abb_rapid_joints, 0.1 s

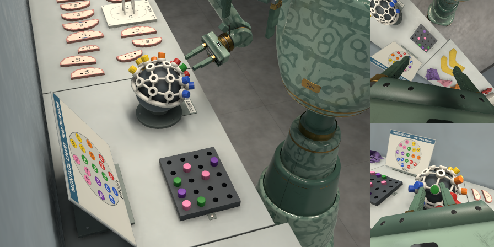R joints -2 76 -95 117 -33 -121 -19, 177 -424 1009, 94 -27 -21, -17 -91 39, 37. L joints 130 -6 -102 63 -88 116 -152, 405 -74 1413, 0 0 -100, 0 100 0, 110. Torso joints 509. Base. Camera 1180 427 1959, -55 -48 -69, -67 74 2
T_ROB_R: MoveAbsJ [-1.9,75.7,-95.4,117.2,-32.9,-121.4,-19.1], vmax, fine, tool0;
T_ROB_R: g_MoveTo 37.4;
T_ROB_L: MoveAbsJ [130.3,-6.1,-101.7,63.2,-87.7,116.3,-151.9], vmax, fine, tool0;
T_ROB_L: g_MoveTo 110.0;
Set_torso [509.3];
Set_base [0.0,0.0,0.0];

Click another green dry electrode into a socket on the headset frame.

T_ROB_R: MoveAbsJ [-0.9,74.9,-96.2,124.6,-33.0,-120.8,-27.5], vmax, fine, tool0;
T_ROB_L: MoveAbsJ [130.2,-6.1,-101.7,63.1,-87.7,116.3,-152.0], vmax, fine, tool0;
